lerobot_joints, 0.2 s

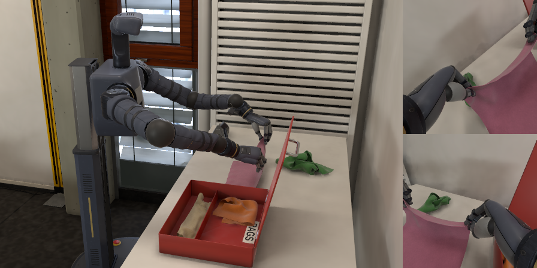R joints 92 55 -116 109 9 -31 126, 610 -170 930, 31 51 -81, 95 -15 26, 0, tips 12 49 120, 21 51 124, 3 55 125, -13 50 122, -28 51 110. L joints 53 28 -54 93 36 -54 31, 655 53 930, 24 -20 -95, -87 39 -30, 0, tips 15 -41 126, 17 -53 126, 3 -48 126, -13 -47 122, -28 -49 110. Torso joints 682. Base. Camera 482 -1882 1747, -5 92 -38, 100 6 0
{"right_j1.pos": 91.5, "right_j2.pos": 55.2, "right_j3.pos": -116.2, "right_j4.pos": 108.9, "right_j5.pos": 9.5, "right_j6.pos": -31.0, "right_j7.pos": 125.6, "right_grip.pos": 0, "right_thumb_x.pos": 11.7, "right_thumb_y.pos": 49.5, "right_thumb_z.pos": 120.3, "right_index_x.pos": 21.2, "right_index_y.pos": 51.2, "right_index_z.pos": 124.5, "right_middle_x.pos": 3.4, "right_middle_y.pos": 55.2, "right_middle_z.pos": 124.6, "right_ring_x.pos": -12.7, "right_ring_y.pos": 49.7, "right_ring_z.pos": 121.9, "right_little_x.pos": -27.9, "right_little_y.pos": 51.5, "right_little_z.pos": 109.5, "left_j1.pos": 53.0, "left_j2.pos": 28.0, "left_j3.pos": -54.2, "left_j4.pos": 92.7, "left_j5.pos": 36.1, "left_j6.pos": -54.2, "left_j7.pos": 31.1, "left_grip.pos": 0, "left_thumb_x.pos": 15.0, "left_thumb_y.pos": -41.4, "left_thumb_z.pos": 125.9, "left_index_x.pos": 16.8, "left_index_y.pos": -53.0, "left_index_z.pos": 126.1, "left_middle_x.pos": 3.3, "left_middle_y.pos": -48.0, "left_middle_z.pos": 126.1, "left_ring_x.pos": -12.6, "left_ring_y.pos": -47.0, "left_ring_z.pos": 121.7, "left_little_x.pos": -27.8, "left_little_y.pos": -49.1, "left_little_z.pos": 109.5, "t1.pos": 682.5, "forward.pos": 0.0, "left.pos": 0.0, "turn_left.pos": 0.0}

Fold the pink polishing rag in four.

{"right_j1.pos": 91.5, "right_j2.pos": 55.2, "right_j3.pos": -116.1, "right_j4.pos": 108.9, "right_j5.pos": 9.4, "right_j6.pos": -31.0, "right_j7.pos": 125.7, "right_grip.pos": 0, "right_thumb_x.pos": 16.7, "right_thumb_y.pos": 58.5, "right_thumb_z.pos": 116.3, "right_index_x.pos": 20.2, "right_index_y.pos": 43.4, "right_index_z.pos": 121.3, "right_middle_x.pos": 4.3, "right_middle_y.pos": 51.6, "right_middle_z.pos": 123.1, "right_ring_x.pos": -12.7, "right_ring_y.pos": 49.6, "right_ring_z.pos": 121.9, "right_little_x.pos": -27.9, "right_little_y.pos": 51.4, "right_little_z.pos": 109.5, "left_j1.pos": 52.8, "left_j2.pos": 28.2, "left_j3.pos": -54.1, "left_j4.pos": 92.8, "left_j5.pos": 36.1, "left_j6.pos": -53.8, "left_j7.pos": 31.1, "left_grip.pos": 1, "left_thumb_x.pos": 17.2, "left_thumb_y.pos": -66.9, "left_thumb_z.pos": 116.3, "left_index_x.pos": 19.2, "left_index_y.pos": -35.8, "left_index_z.pos": 120.1, "left_middle_x.pos": 4.5, "left_middle_y.pos": -41.0, "left_middle_z.pos": 122.5, "left_ring_x.pos": -12.6, "left_ring_y.pos": -46.9, "left_ring_z.pos": 121.7, "left_little_x.pos": -27.9, "left_little_y.pos": -49.6, "left_little_z.pos": 109.6, "t1.pos": 682.4, "forward.pos": 0.0, "left.pos": 0.0, "turn_left.pos": 0.0}
